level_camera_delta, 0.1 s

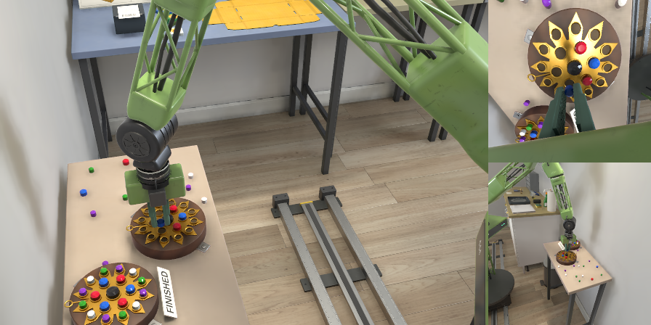R -175 784 770, 0 100 0, 97 0 24, 15. Camera 839, 0 63 78, 100 0 0

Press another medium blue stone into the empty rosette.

R500504500500500500485
